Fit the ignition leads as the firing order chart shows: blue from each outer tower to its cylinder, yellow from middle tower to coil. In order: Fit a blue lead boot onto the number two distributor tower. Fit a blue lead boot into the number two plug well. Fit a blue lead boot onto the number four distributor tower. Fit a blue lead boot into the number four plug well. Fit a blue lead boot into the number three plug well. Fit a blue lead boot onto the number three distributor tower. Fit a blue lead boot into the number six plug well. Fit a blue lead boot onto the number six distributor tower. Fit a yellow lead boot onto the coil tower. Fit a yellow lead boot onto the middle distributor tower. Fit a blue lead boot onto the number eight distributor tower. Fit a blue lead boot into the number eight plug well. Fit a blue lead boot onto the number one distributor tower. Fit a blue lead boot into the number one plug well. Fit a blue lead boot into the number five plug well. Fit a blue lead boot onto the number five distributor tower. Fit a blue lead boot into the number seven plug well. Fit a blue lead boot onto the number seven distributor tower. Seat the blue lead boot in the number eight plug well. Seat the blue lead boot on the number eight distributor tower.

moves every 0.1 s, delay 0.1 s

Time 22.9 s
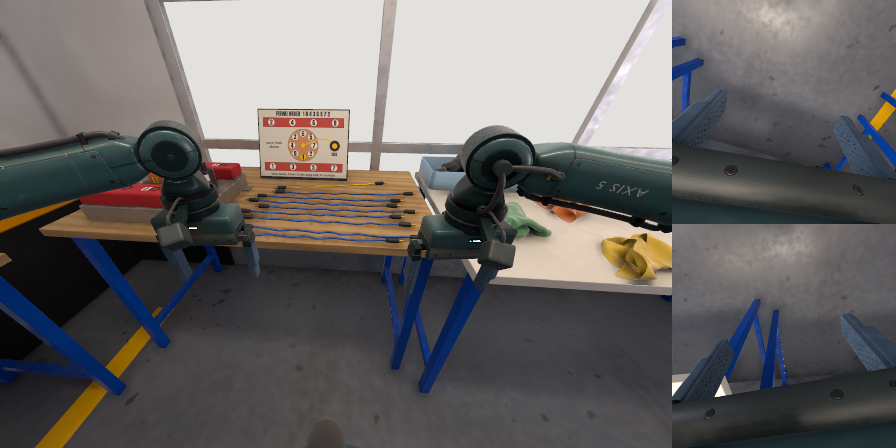C534 R544575313501600500400501496110e614530286 L449573321501600500400501496110e386529281 E498533

hold
R500498500 L500498500
R500492500e500492500 L500492500e500492500
R500485500e500484500 L500485500e500484500
R500479500e500479500 L500479500e500479500
R500475500e500478500 L500475500e500478500
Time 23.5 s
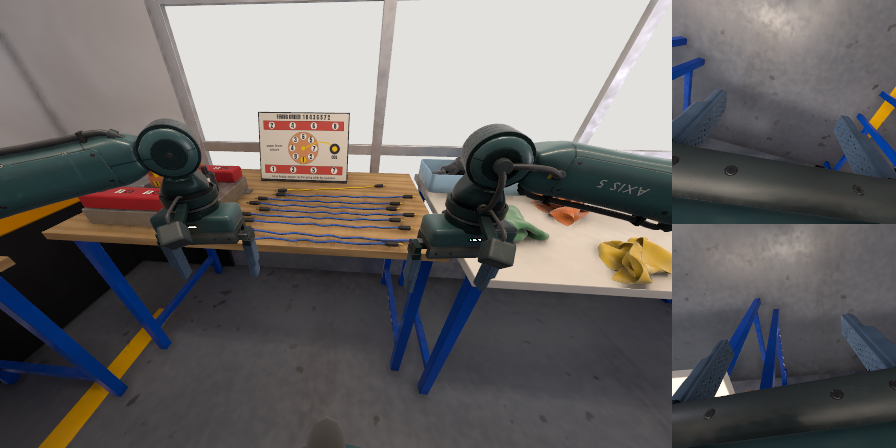C534 R544574313501600500400501496110e614530286 L449572321501600500400501496110e386529281 E498533

R500475500e500478500 L500475500e501478500
R500479500e500480500 L500479500e500480500
R500479500e500480500 L500479500e500480500
R500480500e500480500 L500480500e500480500
R500482500e500480500 L500481500e500480500
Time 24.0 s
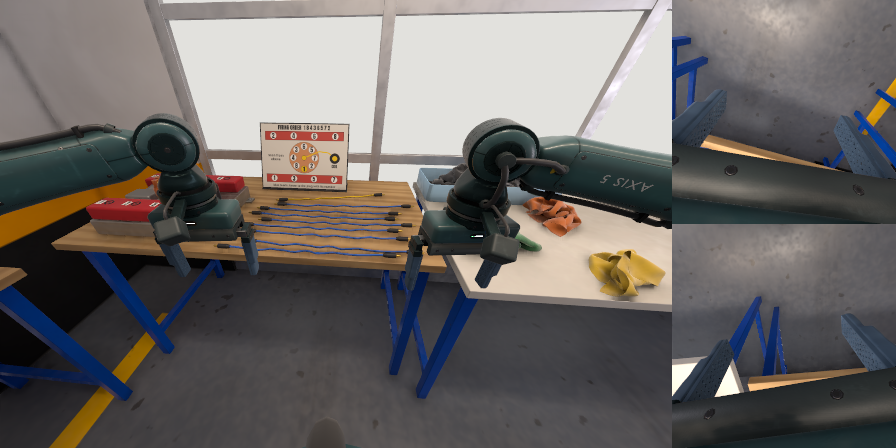C534 R544573313501600500400501496110e614529286 L449571321501600501400501496110e386528281 E498533

R500481500e500480500 L500481500e500480500
R500480500e500480500 L500481500e500480500
R500481500e500481500 L500482500e500481500
R500486500e500483500 L500486500e500483500
R500492500e501488500 L500492500e499488500
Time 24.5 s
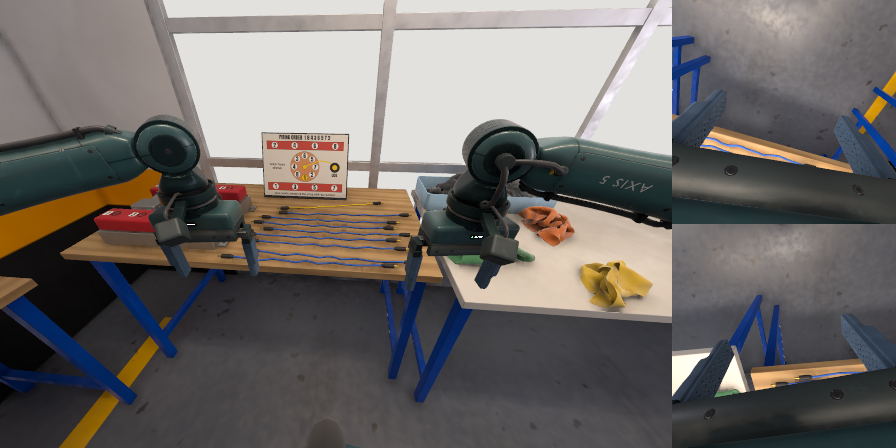C534 R544574313501600500400501496110e614530286 L449572321501600500400501496110e386529281 E498533

hold
R500500500
hold
hold
R500499500500500500460 L498503497
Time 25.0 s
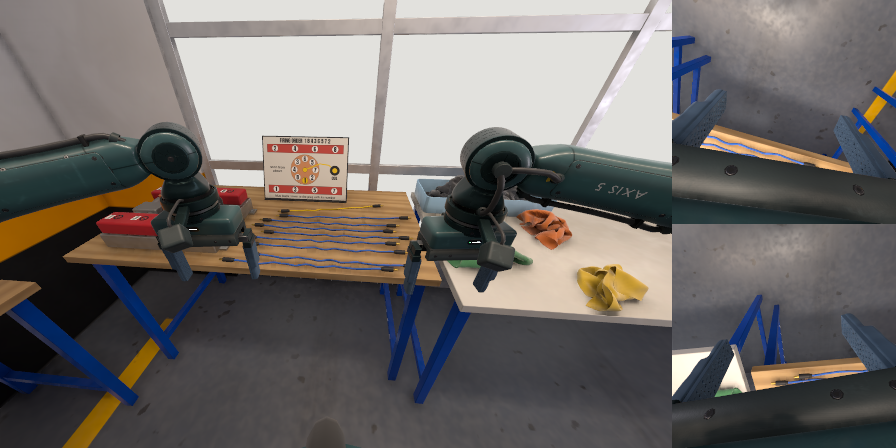C534 R544575313501600500400501496110e614530286 L449573321501600500400501496110e385529281 E498533

R500500500500500500460 L488523484
R500500500500500500460 L478546471
R499500500500500500460 L473557467
R500499500500500500460 L474559469
R500500500500500500460 L476561472
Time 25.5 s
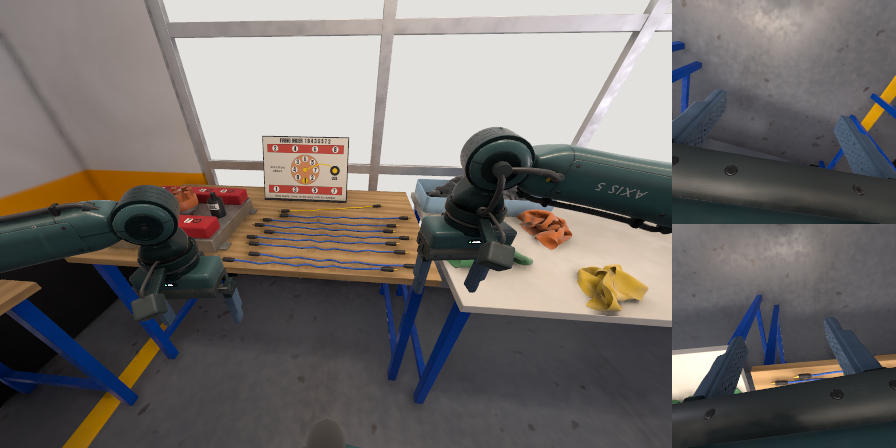C534 R544575313500600500400500496070e614530286 L438597307500600501400500495110e374541267 E498533

R500500500500500500460 L477563475
L478563478e489517474
L479564479500500499500e493513479
L479564481
L479565482
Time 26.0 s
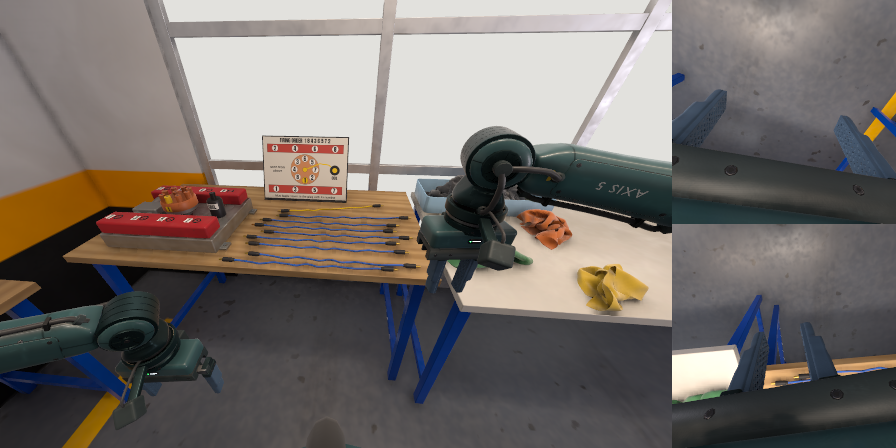C534 R544575313500600500400500496030e614530286 L425633295501600501400501495110e369550254 E498533

L479566482
L479565482
L480565479
L482564476e507522507
L483562472500500500500e508523507
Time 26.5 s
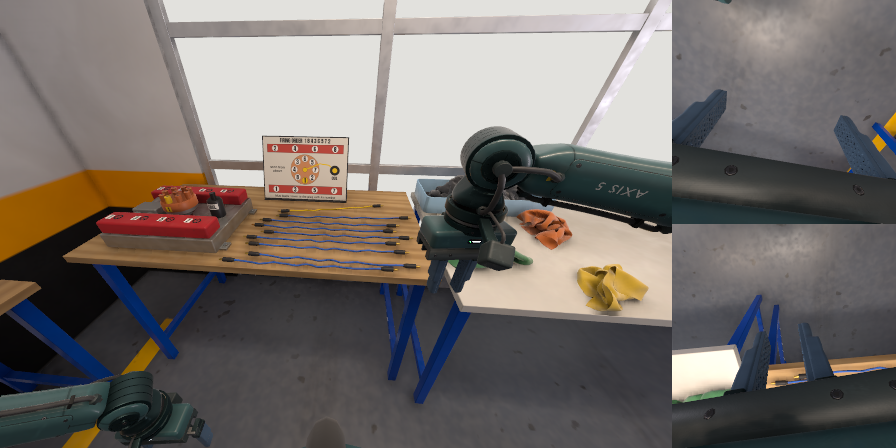C534 R544575313500600500400500496030e614530286 L414670284501600500400501495110e371561254 E498533

L484561467e510528504
L487558462
L489555458
L492552454
L494551451
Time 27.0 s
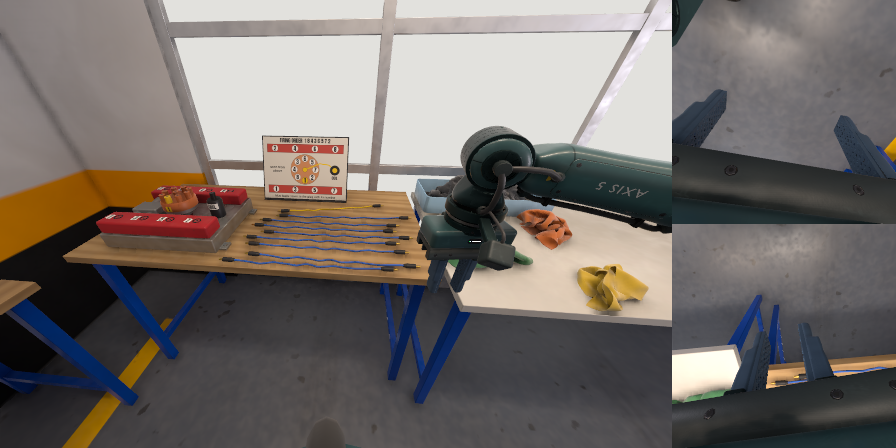C534 R544575313500600500400500496030e614530286 L407703263500600500400500495110e377580252 E498533

L495548448500500500500
L496546446
L497545446
L497542449500501500500
L498525467
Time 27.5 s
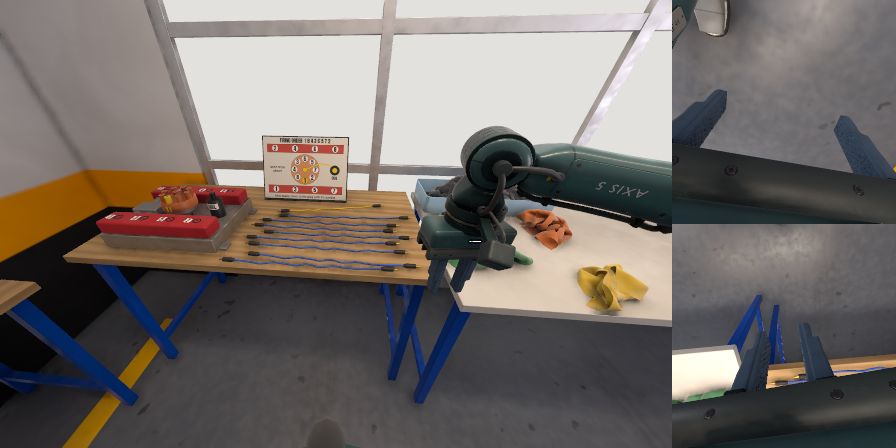C534 R544575313500600500400500496030e614530286 L405729234501600500400501496110e390600234 E498533

L499508488
hold
hold
L499499501
hold
B501501501
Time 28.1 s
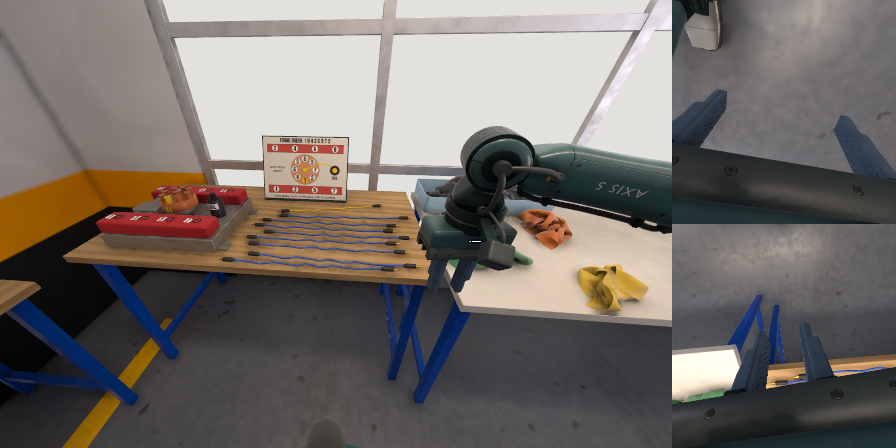C534 R544575313500600500400500496030e614530286 L405731231500600500400500496110e391602231 E498533

B505503502
B511507504
B518511507
B523515510
B528518512
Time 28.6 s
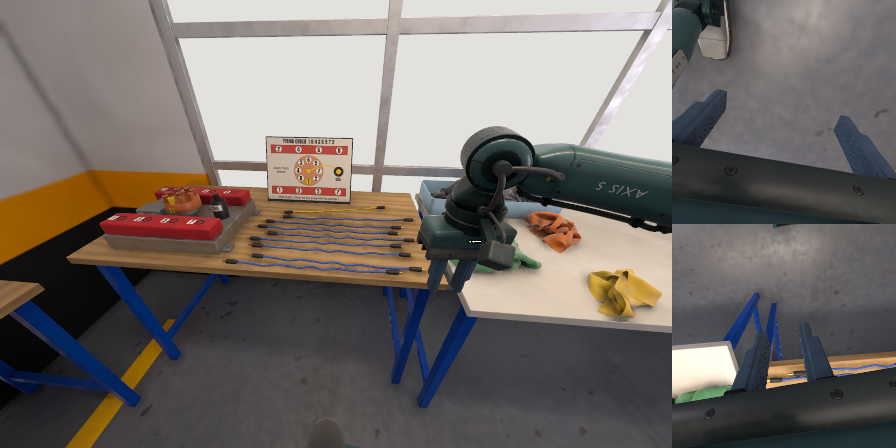C534 R544575314500600501400500496030e614530286 L405731231500600500400500496110e391602231 E498533

B533522514
B538525516
B543527518
B547530519
B549533521
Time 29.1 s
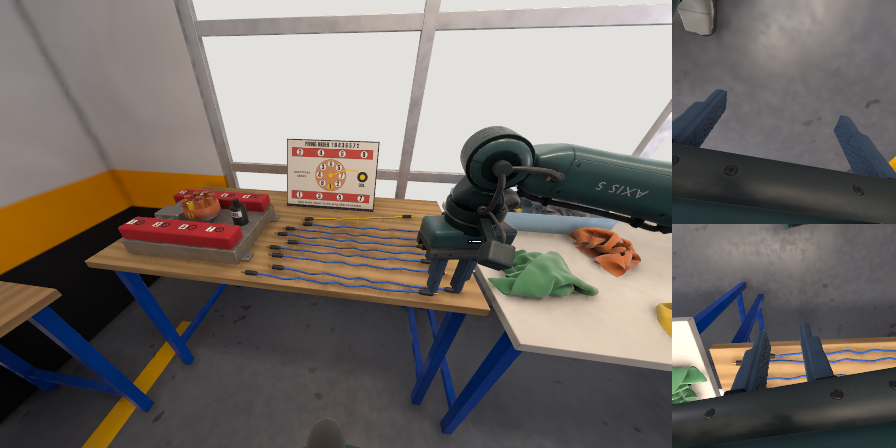C534 R544575313500600500400500496030e614530286 L405731231500600500400500496110e391602231 E498533

B552535522
B554536523
B557537524
B559538525
B559539525
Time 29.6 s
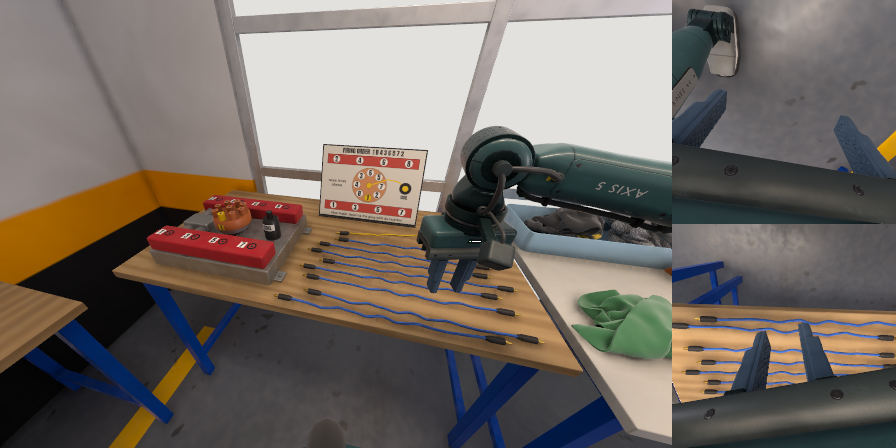C534 R544575313500600500400500496030e614530286 L405731231500600500400500496110e391602231 E498533

B559539525
B559539525
B558538525
B556537524
B554536523
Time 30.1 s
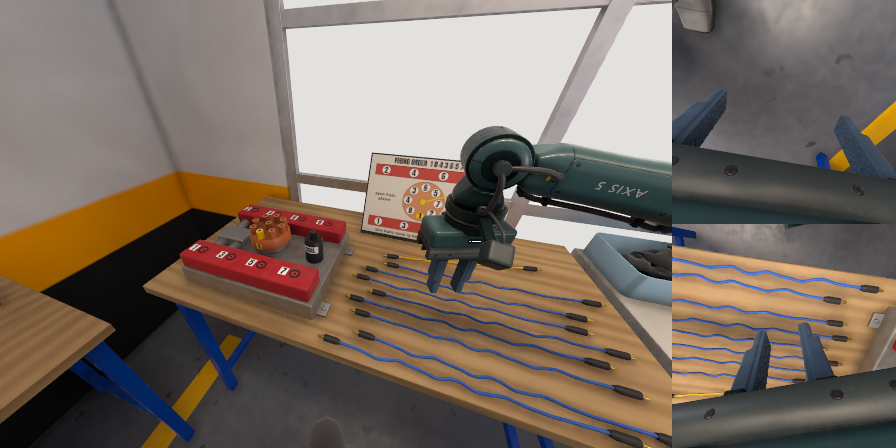C534 R544575313500600500400500496030e614530286 L405731231500600500400500496110e391602231 E498533

B552534522
B549532521
B545530519
B541527517
B537524516
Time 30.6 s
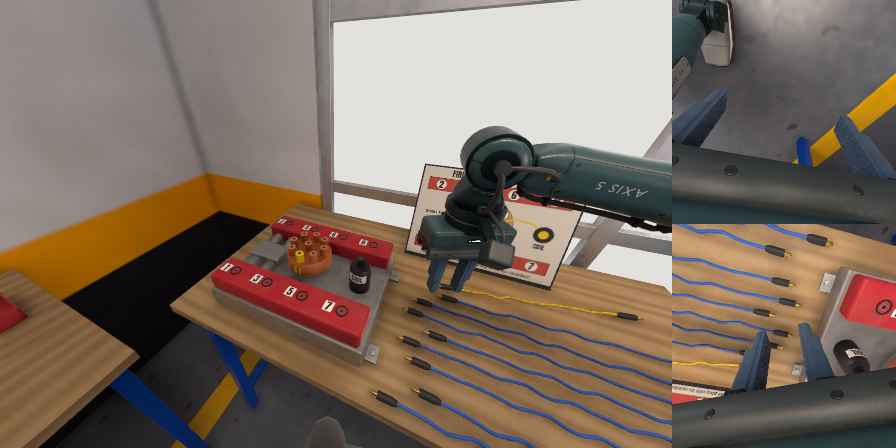C534 R544575313500600500400500496030e614530286 L405731231500600500400500496110e391602231 E498533

B532521514
B527517511
B522514509
B517510507
B510507505
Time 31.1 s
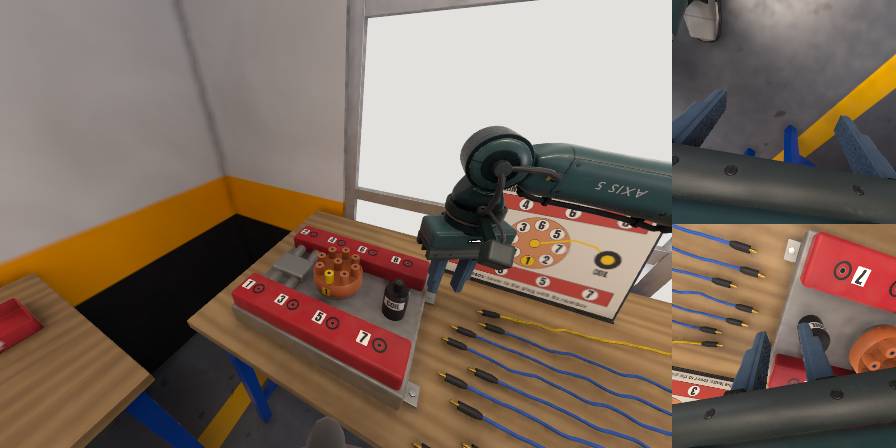C534 R544575313500600500400500496030e614530286 L405731231500600500400500496110e391602231 E498533

B504503502
hold
hold
hold
hold
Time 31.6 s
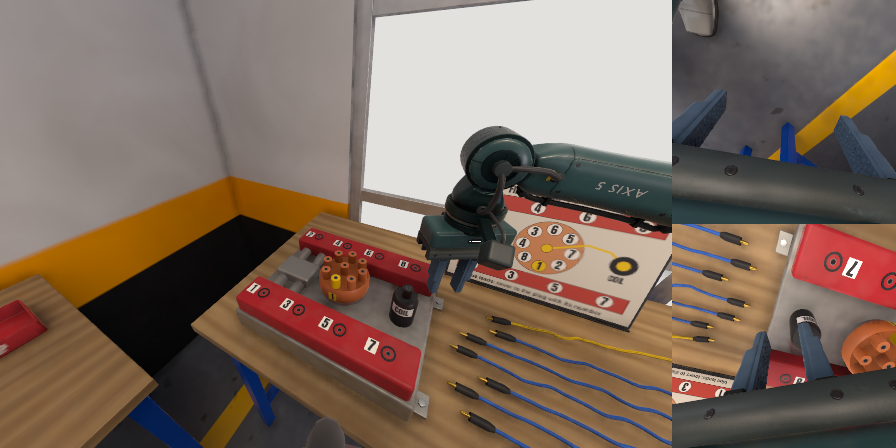C534 R544575313500600500400500496030e614530286 L405731231500600500400500496110e391602231 E498533

hold
R499500500
R496501498499501502500
R491502496498503505500
R487503494497504508500
R482502492495506510500
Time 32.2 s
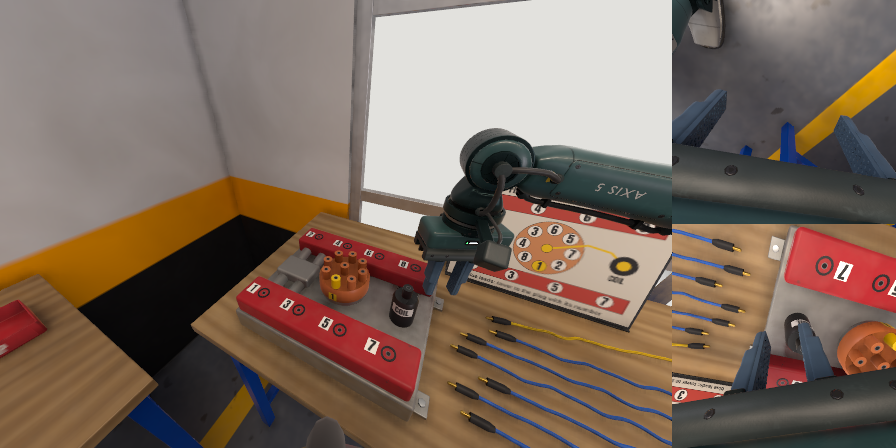C534 R542576312495600498400495499030e614531286 L405731231500600500400500496110e391602231 E498533

R477501490493508512500
R472501488491509515500
R468498485489512518500e501517501
R465494484486514519500
R463489484483516520500
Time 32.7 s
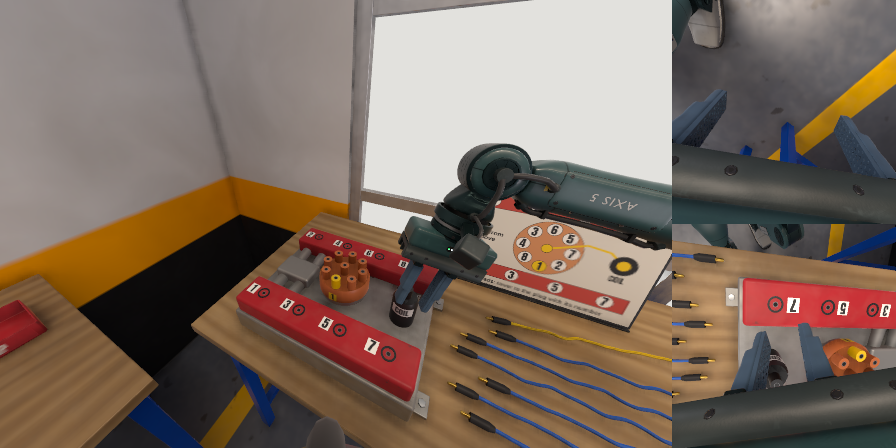C534 R527576305467593485407470520030e614537286 L405731231500600500400500496110e391602231 E498533

R462484484480518522500e502519499
R462478485476520523500e503522497
R463470488471521524500e502523497
R467463493468522524500e503523495
R472458500463523524500e502523494
